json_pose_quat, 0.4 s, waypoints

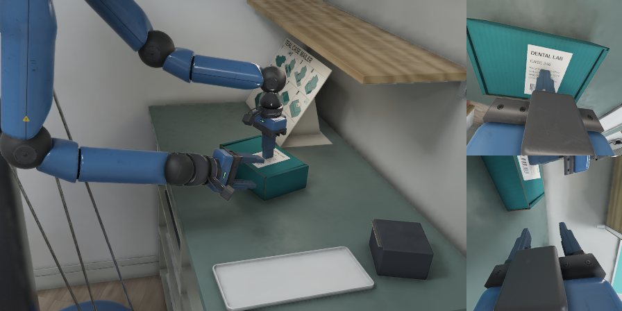R 517 -135 124, 92 29 -27, 26 8 96, 60. L 612 32 84, 3 0 -100, 32 -95 1, 0. Base. Camera 159 -1195 735, 24 86 -45, 97 -25 5
{"right": {"position": [0.517, -0.135, 0.124], "rotation": [0.354, 0.470, 0.645, 0.487], "gripper": 0.060}, "left": {"position": [0.612, 0.032, 0.084], "rotation": [0.001, 0.987, 0.161, 0.015], "gripper": 0.000}, "base": [0.000, 0.000, 0.000]}

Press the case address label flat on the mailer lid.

{"right": {"position": [0.519, -0.136, 0.123], "rotation": [0.353, 0.471, 0.645, 0.486]}, "left": {"position": [0.584, 0.023, 0.092], "rotation": [0.000, 0.987, 0.162, 0.011]}, "base": [0.000, 0.000, -0.001]}
